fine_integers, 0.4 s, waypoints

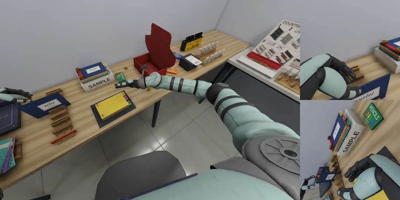R 529 39 148, -21 95 22, 64 31 -71, 23, tips 13 22 105, 17 57 106, 4 58 105. L 540 442 147, 18 -57 -80, -93 -35 4, 16, tips 13 -25 105, 18 -54 105, 3 -53 105. Base. Camera 141 -19 544, 54 -17 -82, -25 -97 4
52894,3940,14790,-12044,-6431,-4535,2316,1287,2155,10455,1727,5710,10556,374,5751,10548,53959,44248,14705,21957,-14929,6958,1638,1258,-2459,10468,1787,-5377,10535,310,-5336,10495,0,0,0

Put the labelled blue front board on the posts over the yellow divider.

52869,3962,14785,-12045,-6414,-4527,2282,1316,2163,10455,1724,5716,10554,376,5757,10544,54012,44281,10287,21873,-15006,6922,1600,1265,-2518,10442,1775,-5410,10563,309,-5317,10455,-4,2,-2
